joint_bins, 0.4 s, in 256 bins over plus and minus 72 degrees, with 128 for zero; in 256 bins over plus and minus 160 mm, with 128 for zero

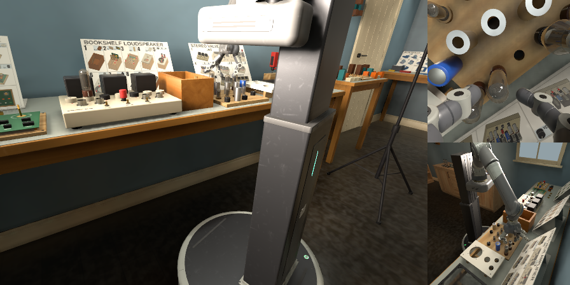R joints 60 54 20 87 -37 51 -74, 489 -443 932, 0 0 -100, 86 51 0, 47, tips 0 -36 175, 30 125 157, 0 34 178, -30 122 160. Torso joints 885. Base. Camera -289 625 1086, 57 -71 -41, -77 -64 4

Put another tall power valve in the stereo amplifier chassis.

128 130 127 128 128 127 129 57 128 132 128 128 128 128 128 124 128 128 128 128 128 128 128 128
